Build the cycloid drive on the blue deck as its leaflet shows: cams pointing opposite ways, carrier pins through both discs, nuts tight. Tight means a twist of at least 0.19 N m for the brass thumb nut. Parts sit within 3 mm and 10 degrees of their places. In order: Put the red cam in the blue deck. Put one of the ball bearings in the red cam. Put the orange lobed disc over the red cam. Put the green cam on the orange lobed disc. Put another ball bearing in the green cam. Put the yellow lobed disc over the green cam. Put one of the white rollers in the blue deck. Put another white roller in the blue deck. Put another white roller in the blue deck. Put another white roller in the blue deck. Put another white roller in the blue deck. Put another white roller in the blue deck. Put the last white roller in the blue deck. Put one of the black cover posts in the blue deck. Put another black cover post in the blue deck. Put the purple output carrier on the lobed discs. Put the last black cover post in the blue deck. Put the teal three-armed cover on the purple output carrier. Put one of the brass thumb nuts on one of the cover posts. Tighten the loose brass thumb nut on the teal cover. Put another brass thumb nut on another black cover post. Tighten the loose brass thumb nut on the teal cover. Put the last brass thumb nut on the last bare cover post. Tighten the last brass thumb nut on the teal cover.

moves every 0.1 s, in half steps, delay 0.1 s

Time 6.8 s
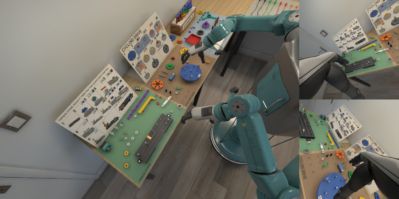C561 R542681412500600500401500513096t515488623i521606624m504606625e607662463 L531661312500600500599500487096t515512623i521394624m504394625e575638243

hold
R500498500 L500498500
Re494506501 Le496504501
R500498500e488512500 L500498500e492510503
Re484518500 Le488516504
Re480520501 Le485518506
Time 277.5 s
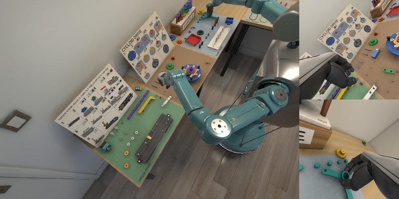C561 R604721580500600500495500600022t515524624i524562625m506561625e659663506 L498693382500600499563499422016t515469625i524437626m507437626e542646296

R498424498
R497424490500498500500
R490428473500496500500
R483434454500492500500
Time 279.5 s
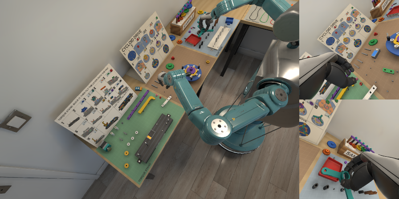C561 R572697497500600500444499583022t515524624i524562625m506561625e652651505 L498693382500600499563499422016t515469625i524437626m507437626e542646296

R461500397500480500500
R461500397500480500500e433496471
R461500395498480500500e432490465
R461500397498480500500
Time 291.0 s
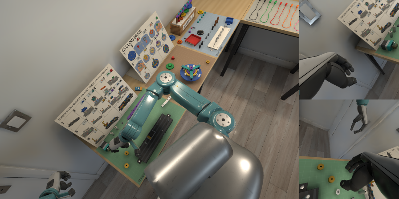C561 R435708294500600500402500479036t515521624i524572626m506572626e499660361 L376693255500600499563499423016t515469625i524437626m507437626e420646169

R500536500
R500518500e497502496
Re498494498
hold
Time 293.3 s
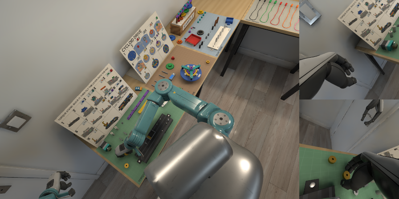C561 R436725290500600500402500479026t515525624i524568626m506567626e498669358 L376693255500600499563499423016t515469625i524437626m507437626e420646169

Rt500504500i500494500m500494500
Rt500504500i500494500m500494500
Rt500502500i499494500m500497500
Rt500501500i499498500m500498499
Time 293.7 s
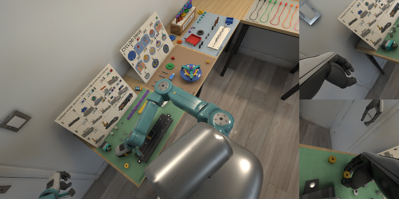C561 R436725290500600500402500479019t515527625i524562626m506562626e498669358 L376693255500600499563499423016t515469625i524437626m507437626e420646169

Rt500505499i499498499m500497498
Rt501510497i499497498m500495497
Rt501513497i499495498m500494498
hold
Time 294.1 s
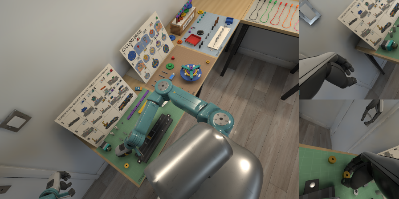C561 R436725290500600500402500479018t515528624i524561625m507561625e498669359 L376693255500600499563499423016t515469625i524437626m507437626e420646169

Rt500511497
hold
hold
R500486500
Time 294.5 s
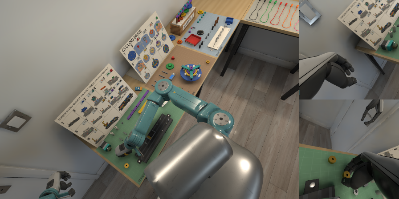C561 R436725290500600500402500479017t515529624i524561625m507562626e498669358 L376693255500600499563499423016t515469625i524437626m507437626e420646169

R500472500
R500452500
R500436500
R502426502e498448502
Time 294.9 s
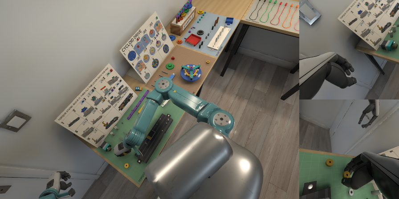C561 R436716290500600500402500479017t515529624i524561625m507562626e497664359 L376693255500600499563499423016t515469625i524437626m507437626e420646169

R505424507
R513428522
R526436541
R539454563
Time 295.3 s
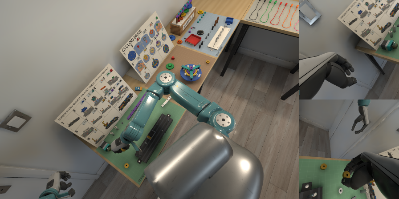C561 R438703293500600500402500479017t515529624i524561625m507562626e499657361 L376693254500600500563499423016t515469625i524437626m507437626e420646169

R550474580
R558490591
R558498593e603498556
R560500592
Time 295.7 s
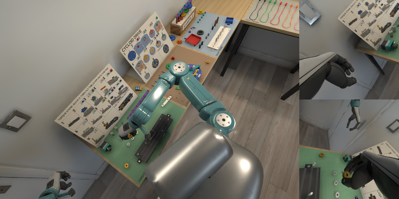C561 R450698313500600500402500479017t515529624i524561625m507562626e520654375 L376693255500600500563499423016t515469625i524437626m507437626e420646169

R560500592502500498500
R560500594
R560500592
R561500590
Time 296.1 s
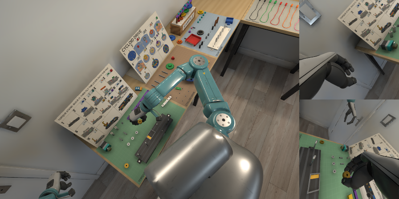C561 R463698333500600500402500479017t515529624i524561625m507562626e545656382 L376693255500600500563499423016t515469625i524437626m507437626e420646169

R565500588
R571500585
R574500582
R578500580
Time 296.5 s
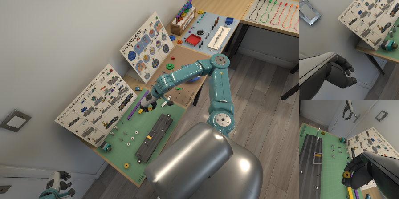C561 R478698350500600500402500479017t515529624i524561625m507562626e569657380 L376693255500600500563499422016t515469625i524437626m507437626e420646169

R580500577t502510498m499493497
R582500575
R581500573
R581500573
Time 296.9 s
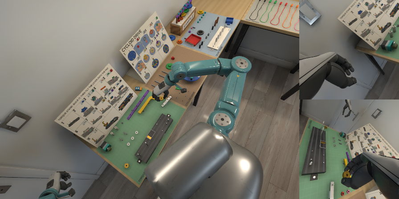C561 R495698366500600500402500479017t516528625i524561625m506561626e589657372 L376693255500600500563499423016t515469625i524437626m507437626e420646169

R580500575e561500461
R580500575e551506464
R582502575
R582500575
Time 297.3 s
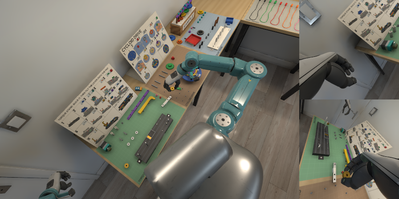C561 R512698382500600500402500479017t516528625i524561625m506561625e601657363 L376693255500600500563499422016t515469625i524437626m507437626e420646169

R582502575
R580500575t500511497i500496499m500495498
R579500573502500500500
R574502566
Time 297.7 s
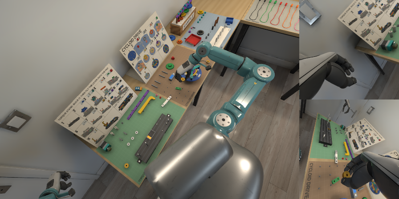C561 R529698398500600500402500479017t516529624i524561625m506561626e605657359 L376693255500600500563499423016t515469625i524437626m507437626e420646169

R565506557e498508502
R542514538
R519518521
R507512507
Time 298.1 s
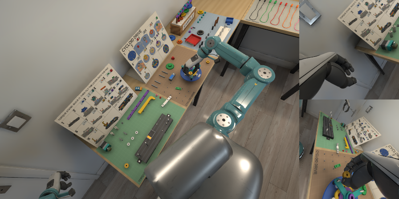C561 R539700406500600501402500479017t515529624i524561625m506561626e605658359 L376693255500600499563499423016t515469625i524437626m507437626e420646169

hold
hold
hold
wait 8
R504500497498500500500
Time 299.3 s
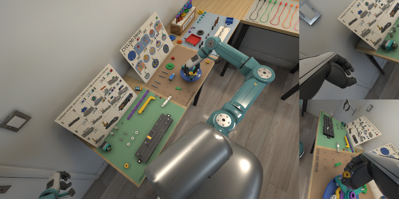C561 R539701407500600501402500479017t515529624i524561625m506561626e605658359 L376693255500600499563499423016t515469625i524437626m507437626e420646169

R508502497
R510502497
R510502497498502500500
hold
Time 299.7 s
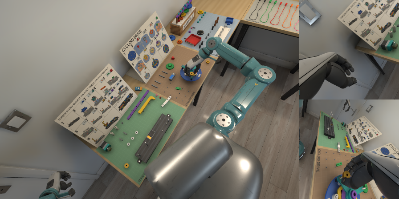C561 R541701406500600500402500480017t515529624i524561625m506561626e606658358 L376693255500600499563499423016t515469625i524437626m507437626e420646169

hold
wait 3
R500500498
hold
hold
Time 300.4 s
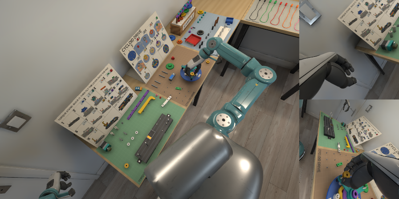C561 R541701405500600499402500480017t515529624i524561625m506561626e606658358 L376693255500600499563499423016t515469625i524437626m507437626e420646169

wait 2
R502502500
R502504500502500500500
R502504498
R500504498
hold
